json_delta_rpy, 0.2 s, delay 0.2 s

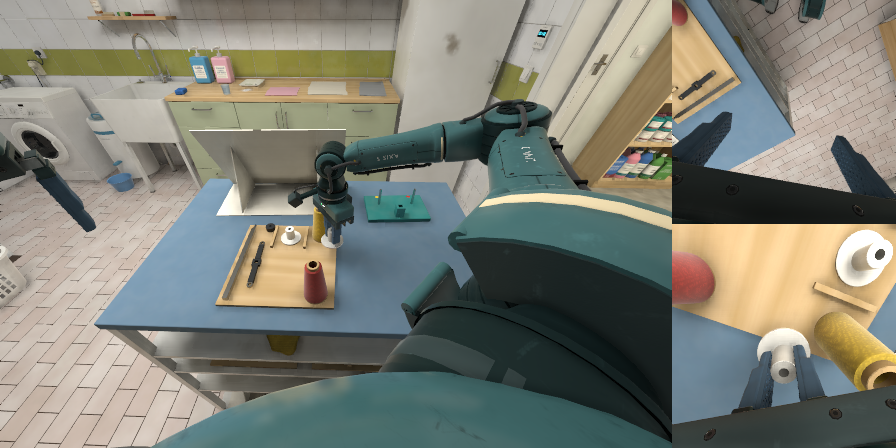R 414 -358 73, 0 1 -100, 98 -21 0, 22. L 460 69 318, 0 0 -100, 0 100 0, 110. Base. Head -44 42. Camera 89 -58 509, 54 -52 -67, -69 -72 0

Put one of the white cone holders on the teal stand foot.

{"right": {"position": {"x": -1.0, "y": -51.3, "z": 7.7}, "rotation": {"roll": 0.2, "pitch": -0.1, "yaw": -11.3}, "grip": 0.00}}
